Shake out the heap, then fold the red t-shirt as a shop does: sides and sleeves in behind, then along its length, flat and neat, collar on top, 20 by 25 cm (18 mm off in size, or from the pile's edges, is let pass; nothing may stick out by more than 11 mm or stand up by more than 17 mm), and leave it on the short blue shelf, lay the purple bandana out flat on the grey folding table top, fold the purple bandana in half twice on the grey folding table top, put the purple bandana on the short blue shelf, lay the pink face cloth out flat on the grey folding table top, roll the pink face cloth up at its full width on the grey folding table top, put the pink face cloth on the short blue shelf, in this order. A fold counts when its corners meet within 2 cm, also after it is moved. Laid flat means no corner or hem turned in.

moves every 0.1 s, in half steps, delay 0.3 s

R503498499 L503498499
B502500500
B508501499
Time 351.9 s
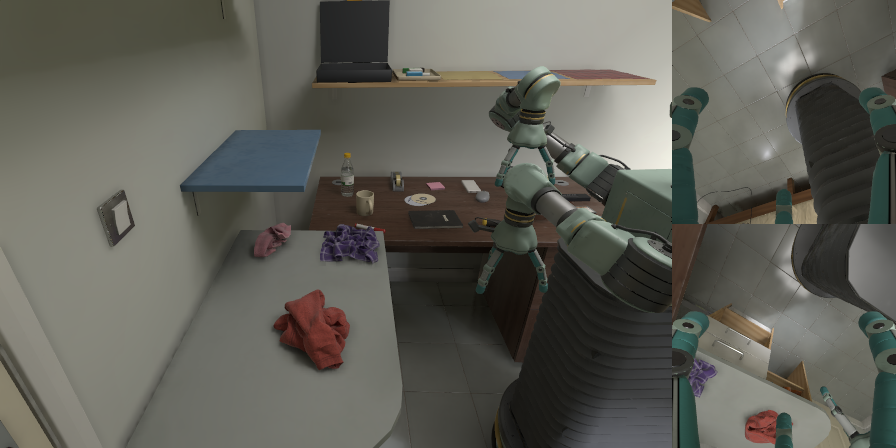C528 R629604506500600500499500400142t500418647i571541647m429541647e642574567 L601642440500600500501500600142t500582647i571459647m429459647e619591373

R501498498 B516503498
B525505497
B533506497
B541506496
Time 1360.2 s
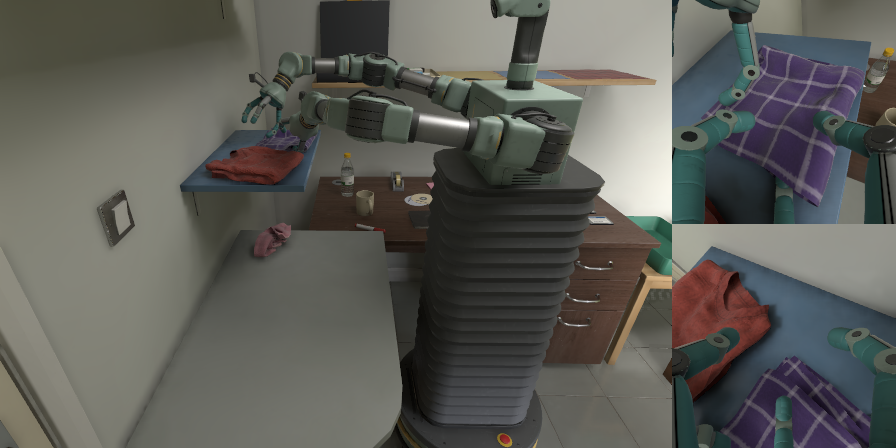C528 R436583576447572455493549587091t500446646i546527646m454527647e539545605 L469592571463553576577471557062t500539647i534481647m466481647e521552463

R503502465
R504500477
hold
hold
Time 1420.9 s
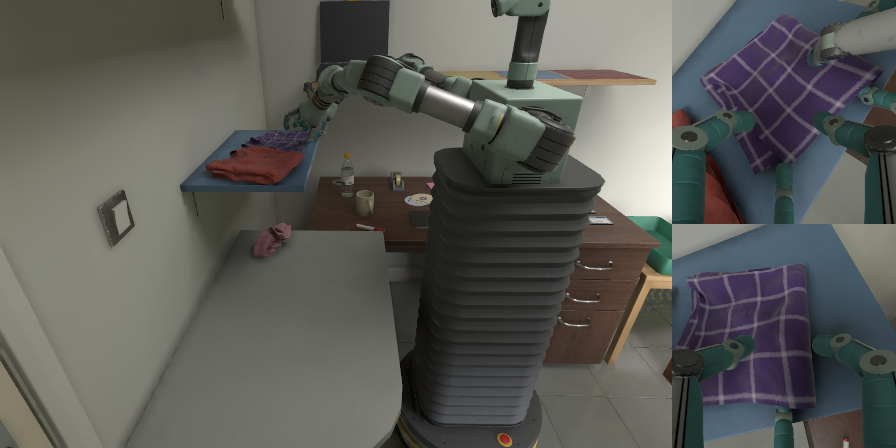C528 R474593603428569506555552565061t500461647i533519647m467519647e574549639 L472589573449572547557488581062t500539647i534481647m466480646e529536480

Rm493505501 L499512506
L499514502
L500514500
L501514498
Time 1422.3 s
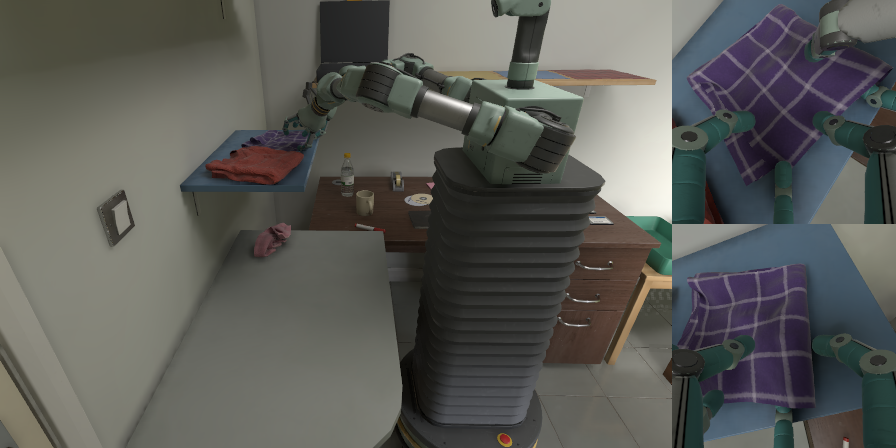C528 R474593603428569506555552565062t500461647i533519647m466519647e574549639 L471594575449572547557488581060t500539647i534481647m468481646e529540483

L500500496
L500500491
L500500488m494498502
L498500487
L498498487
L498500487m493496501
L498500487
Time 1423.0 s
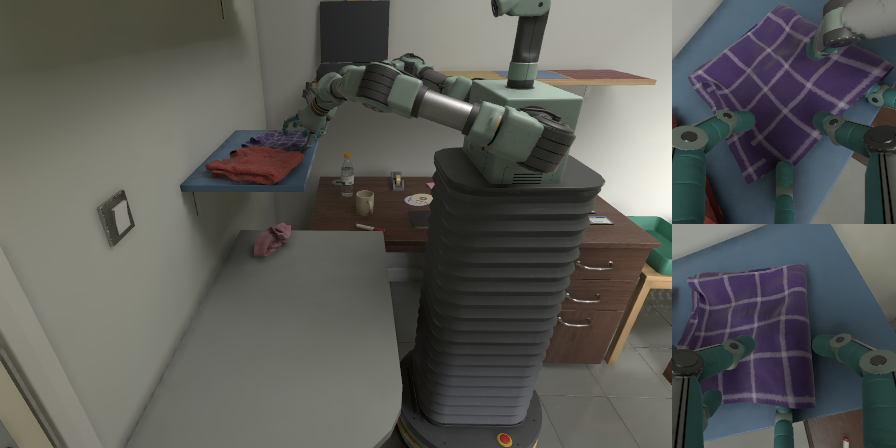C528 R474593603428569506555552565062t500461647i533519647m466519647e574549639 L471594575449572547558488581060t500539647i534481647m468482646e529540483

L498500487m493495501
L499500486m493495501
L499500486m493495501
L499500486m492495501
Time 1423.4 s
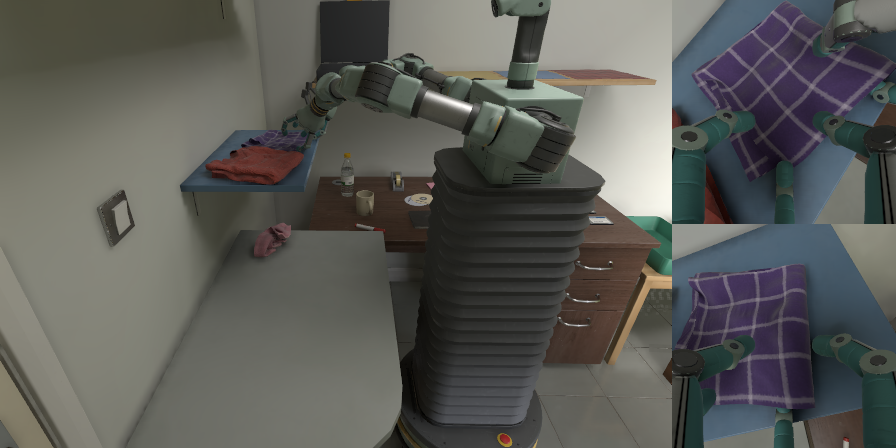C528 R474593603428569506555552565062t500461647i533519647m466520647e574549639 L470594573449572547557488581060t500539647i534481647m468482647e528540481

L498502487
hold
L499502493
hold
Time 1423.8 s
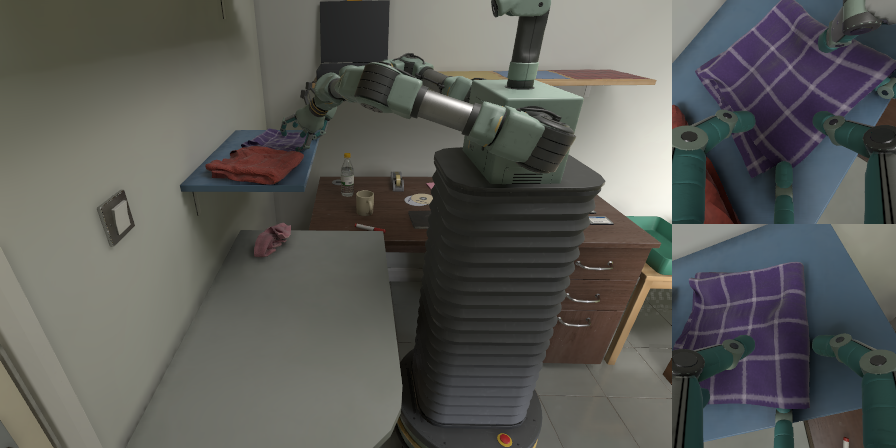C528 R474593603428569506555552565062t500461647i533519647m466520647e574549639 L469594572449572547558488581061t500539647i534481647m467481647e528540480

Lm492495500
hold
hold
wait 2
L501502494
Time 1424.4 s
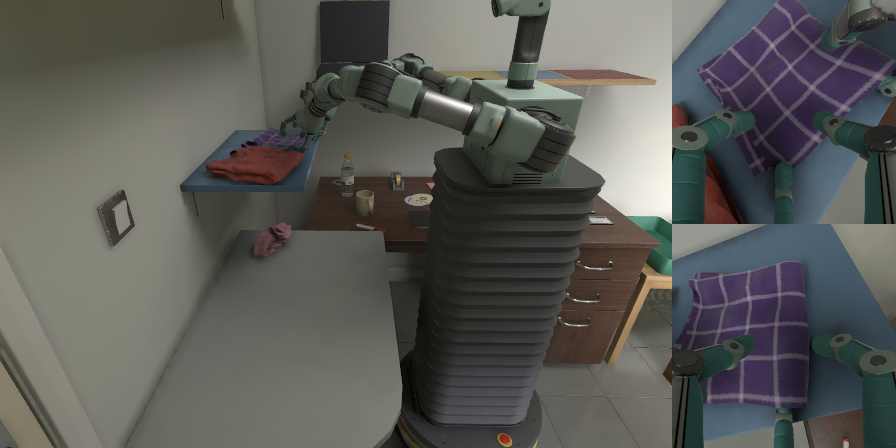C528 R474593603428569506555552565062t500461647i533519647m466520647e574549639 L469594571449572547558488581062t500539647i534481647m466480646e528540479

L500502491m492496502
L497500489
L497500489
L497502489
L497502489
L497502489
L497502489
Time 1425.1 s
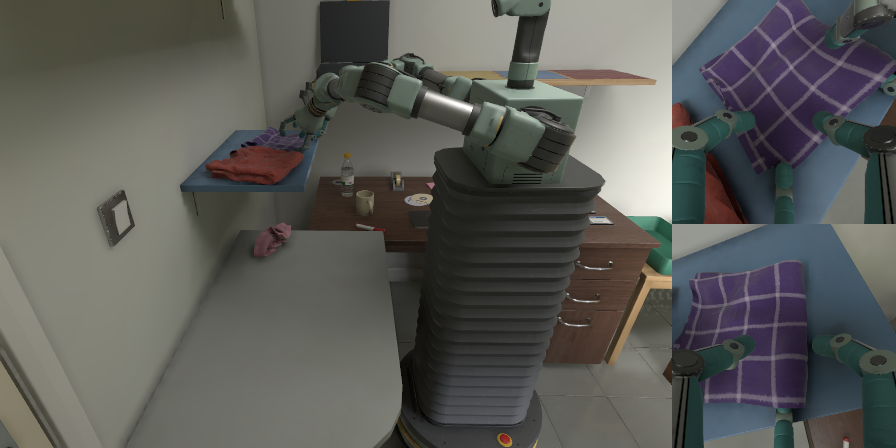C528 R474593603428569506555552565062t500461647i533519647m466520647e574549639 L468594570449572547558488581062t500539647i534481647m466480647e527540478

L497502489
L497502489
L499502490m494496501
hold
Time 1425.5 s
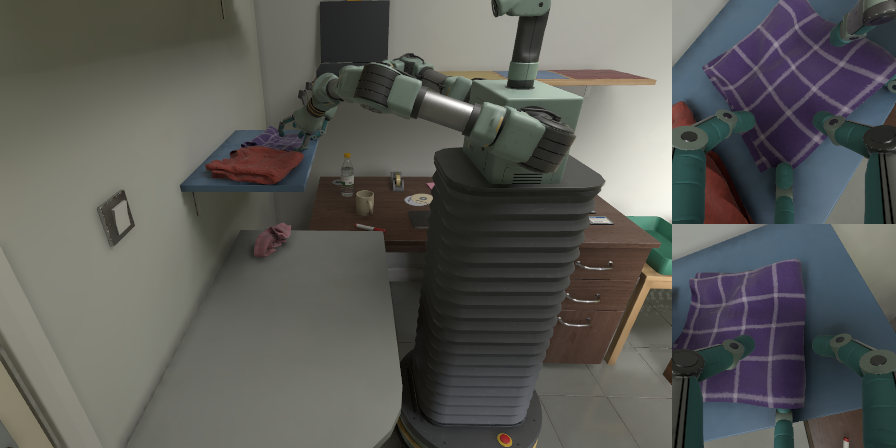C528 R474593603428569506555552565062t500461647i533519647m466520647e574549639 L468593569449572547557488581062t500539647i534481647m465480647e527540477

hold
hold
hold
hold
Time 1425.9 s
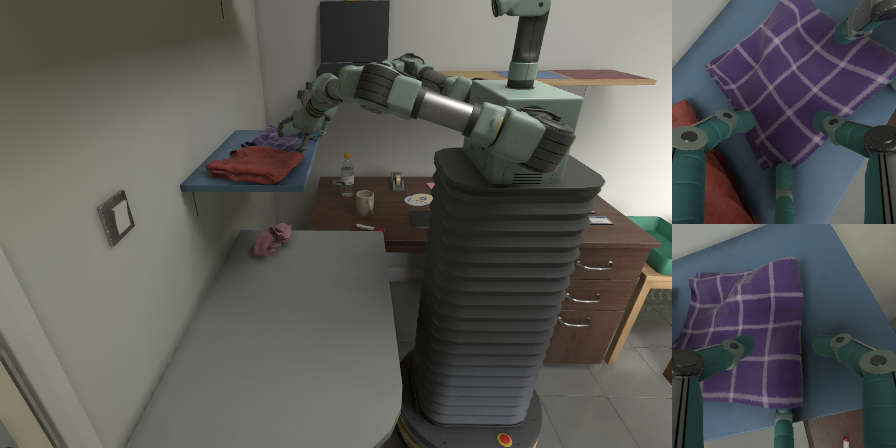C528 R474593603428569506555552565062t500461647i533519647m466520647e574549639 L467594568449572547557488581062t500539647i534481647m466480647e527540477

L499502493
L498502492
L497502489
L497502489
Rm494505500 L497502489m494496501
L497502489
L497502489m495496501
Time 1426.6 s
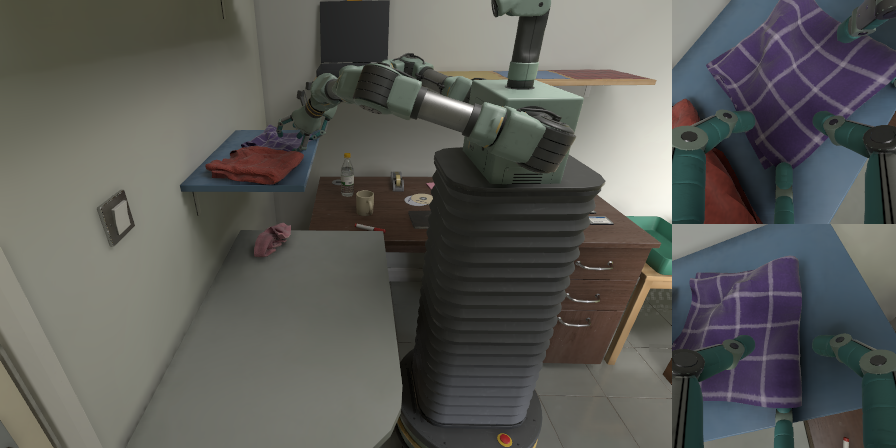C528 R474593603428569506555552565062t500461647i533519647m466520647e574549639 L467594568449572547558488581062t500539647i534481647m466480647e527540476

L497502489
L499502490
Rm494505501 L499502490
hold
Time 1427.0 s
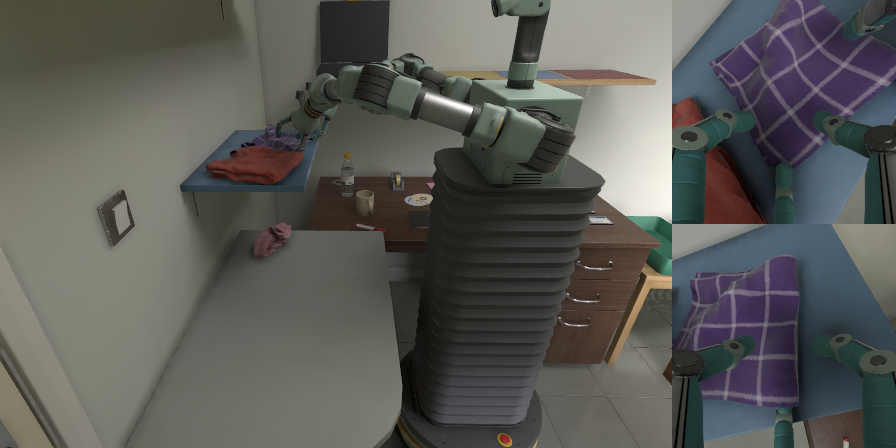C528 R474593603428569506555552565062t500461647i533519647m466520646e574550639 L466594567449572547558488581062t500539647i534481647m466480647e526540475

Rm494505502
hold
hold
hold
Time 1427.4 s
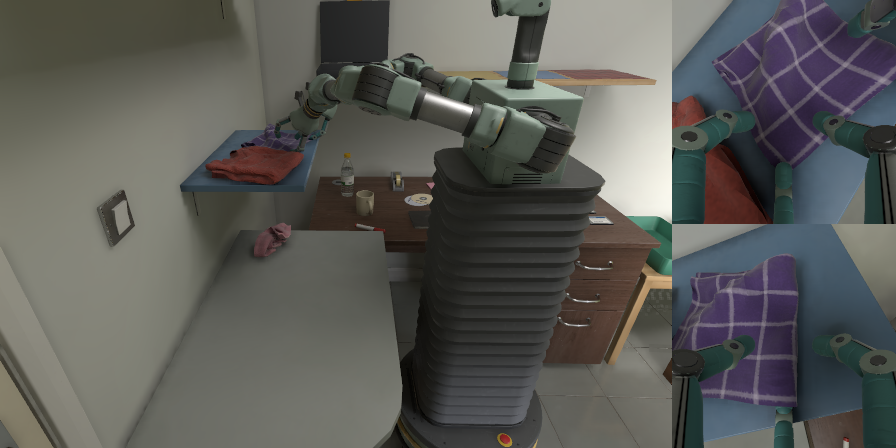C528 R474593603428569506555552565062t500461647i533519647m466520646e574550639 L465594565449572547558488581062t500539647i534481647m466480647e526540475

R500498496
R502498492
R501496489
R502494488
R502492488 Lm494497501
R501492489
R502494492m495502500
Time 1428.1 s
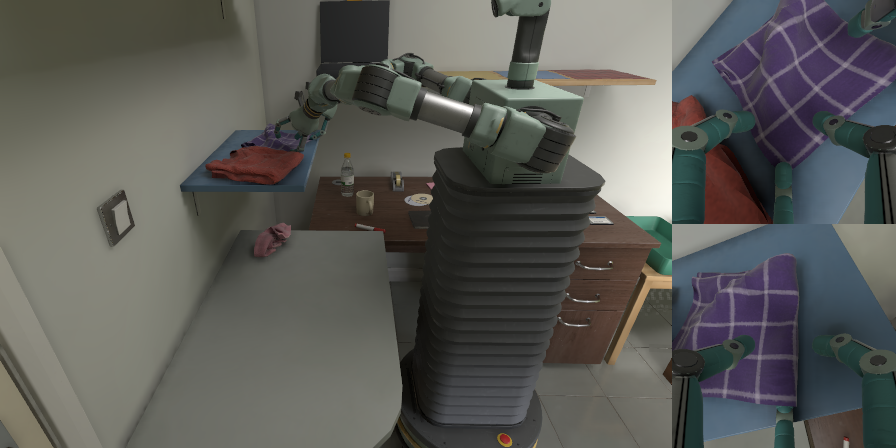C528 R474593602428569506555552565062t500461647i533519647m466520647e574549639 L465594565449572547558488581062t500539647i534481647m467480647e526540474

hold
Rm497500500 Lm493497501
Rm498500500
Rm499500500
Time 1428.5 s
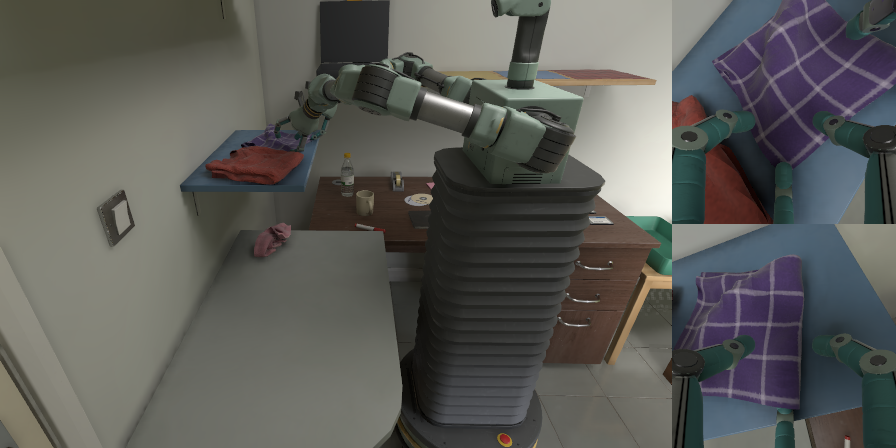C528 R474592601428569506555552565064t500461647i533519647m464522647e573549639 L465594565449572547558488581062t500539647i534481647m466480647e526540474

Rm500499500
hold
R506496494m501499500e497492496
R511496492m502499500
R517496489m503499500
R519498490
R521496491 Lm493496501
R521496491
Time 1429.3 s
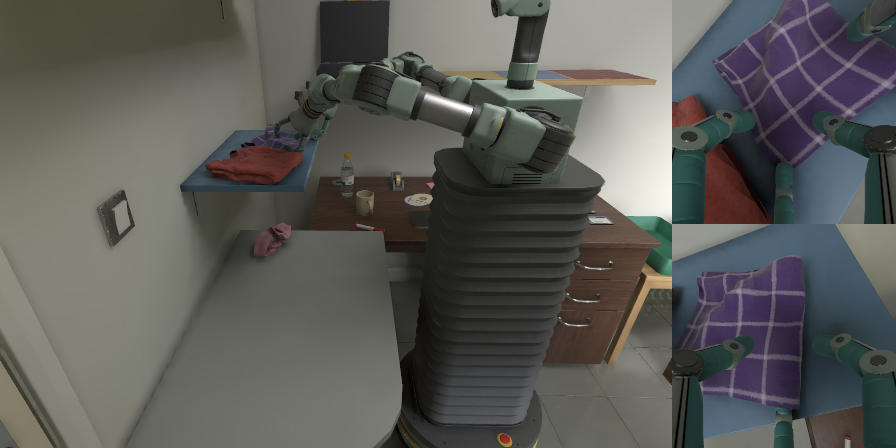C528 R474592600428569506555552565063t500461647i533519647m464521647e573548638 L465594565449572547558488581062t500539647i534481647m466481647e526540474

R523496492
R523494495501500498500
R523492496
R522488498
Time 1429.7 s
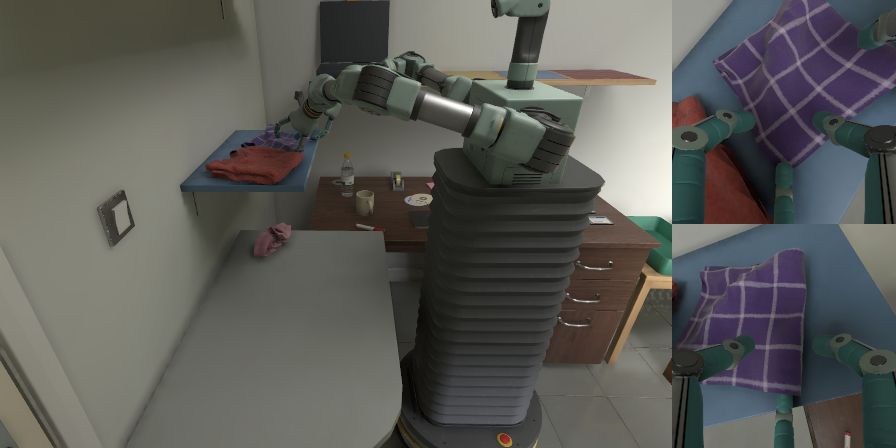C528 R477592599428569506555552565062t500461647i533519647m466520647e575548639 L465594565449572547558488581062t500539647i534481647m466481647e526540474

R520488497
R519484499
R518482496
R517482498
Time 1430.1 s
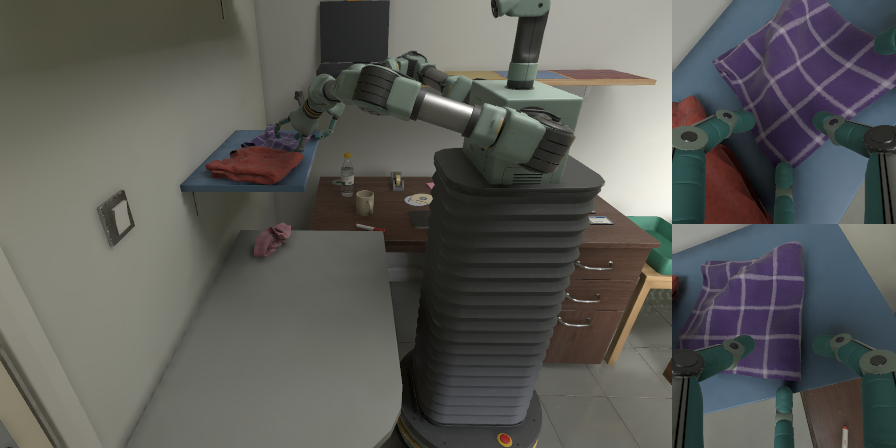C528 R481592599428570506555551565062t500461647i533519647m466520647e577548640 L465594565449572547558488581062t500539647i534481647m466481647e526540474

R515482497
R514482499
R513484498
R510488499
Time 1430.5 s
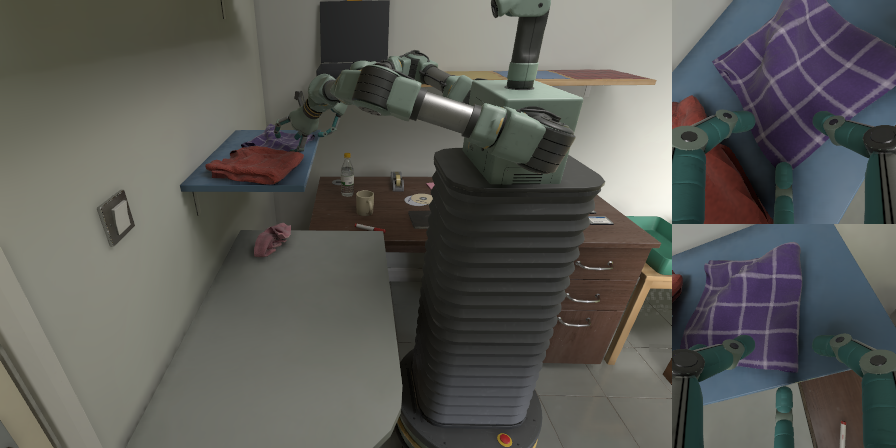C528 R484589599428570506555551565062t500461647i533519647m466520647e579547641 L465594565449572547558488581062t500539647i534481647m466480647e526540474

hold
Lm493496500
hold
hold
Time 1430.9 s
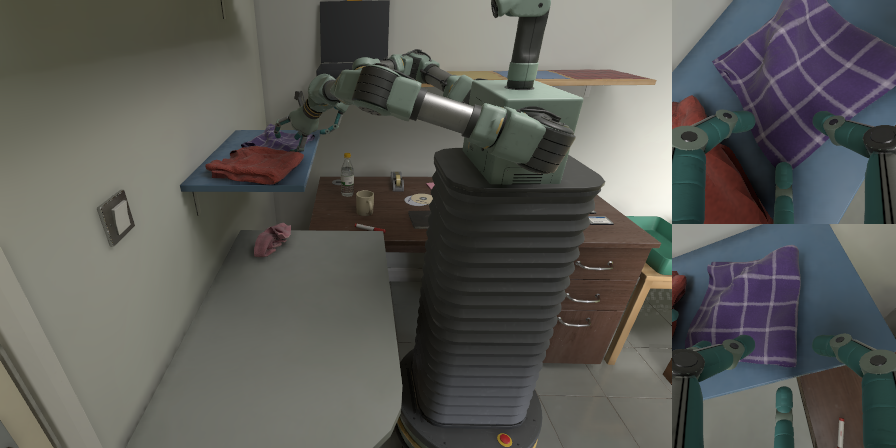C528 R485587599428570506556551565062t500461647i533519647m466520647e580547642 L465594565449572547558488581062t500539647i534481647m466481647e526540474

R496488498500498500500t500495500i505503500m496502499 L500498496501498498500m493496501
R490480497500496500500t500486500i512507500m489506499 L500494496502496496500
R481466497499492502500t500486500i512507500m488507500 L500488496505492496500
R474460497499490502500i509505500 L500484496506490497500
R466458500500488500500m496502500 L500480496506486497500m496498501
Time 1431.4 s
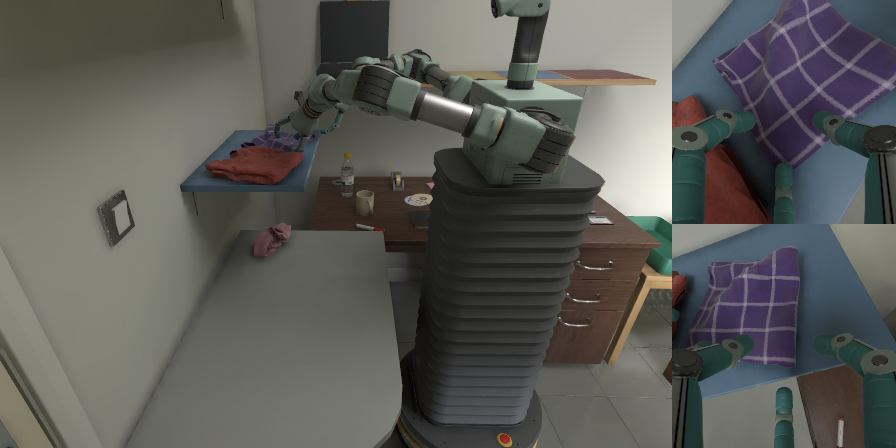C528 R485586599429570506555551566067t500458647i536520647m464521647e581546642 L465594565449572547557488581062t500539647i534481647m466480646e526540474

R459462500500486500500 L501478494506486497500
R454472497500484500500 L503480495507486495500m504502500
R451480494498484499500 L504484493507486495500m505503499
R448488490498484499500 L504486493506486494500m505503499
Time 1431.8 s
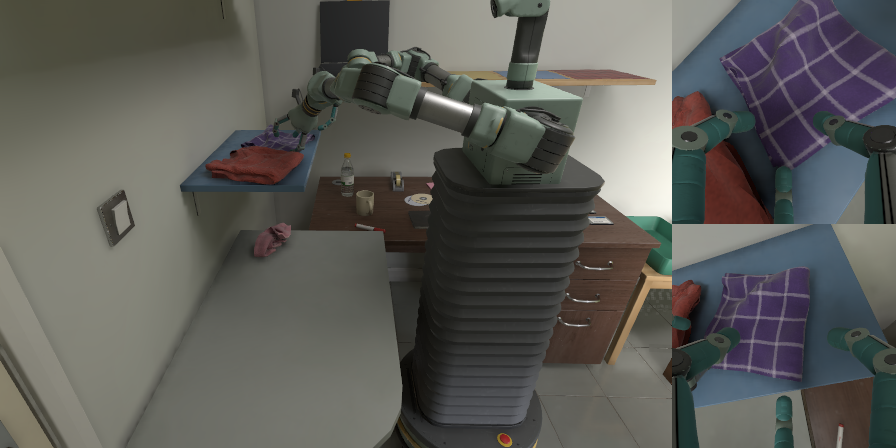C528 R480581599428570501551552568091t500446647i546526647m454527647e579545641 L464592565448572546552484584066t500539647i534481647m460477647e526539475

R448488487498486499500 L504488493505488496500
R448492483498486499500 L505488491505488496500
R449492481500486500500e456494472 L505490491506490497500
R449494481500486500500e455494469 L503490490506488497500
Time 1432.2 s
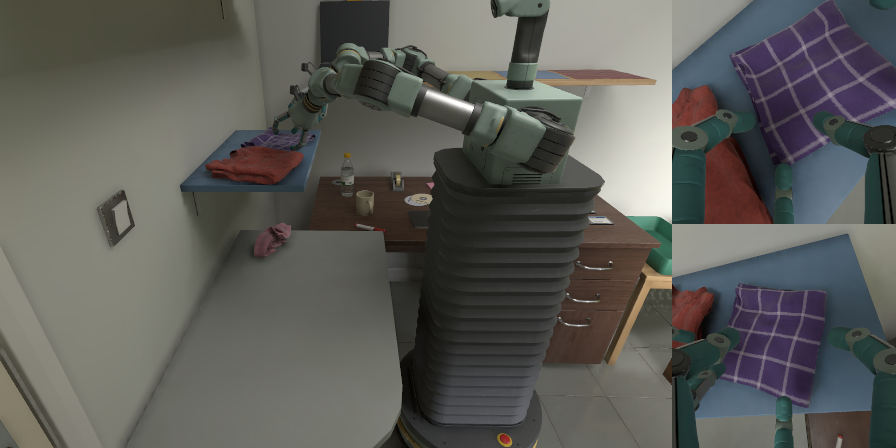C528 R472578598429570495546552572091t500446647i546527647m454527647e574543638 L464590564447572544545480587063t500539647i534481647m465479647e527538475

R449492481500488500500 L505490491506488497500e503496506
R449494481498488499500 L505490491505488496500
R450496479498488499500 L507492492504490497500
R450498479498490499500 L505492491504490497500
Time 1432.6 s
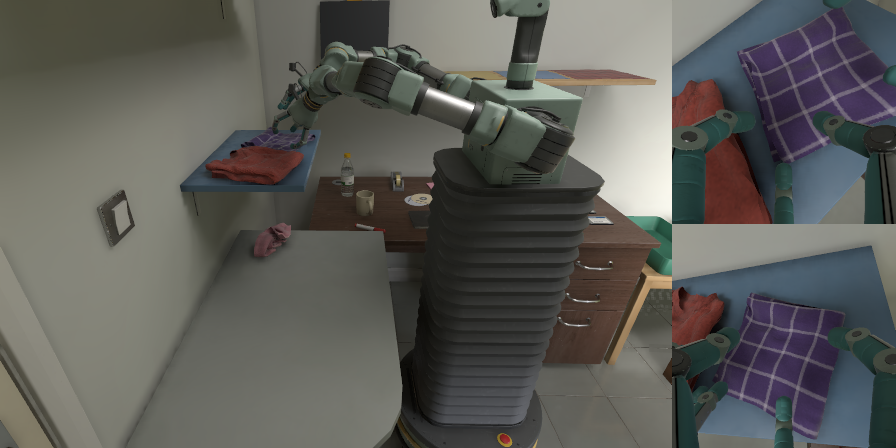C528 R462577596430571488539552576091t500446647i546527647m454527647e568542634 L464588563445572543538476589062t500539647i534481647m466480646e527536475

R451498478498492499500 L505494491504490497500
R452500476498494499500 L505494491504490497500
R453502474498494499500 L505494491504490497500
R454504472500494500500 L505494491505490498500
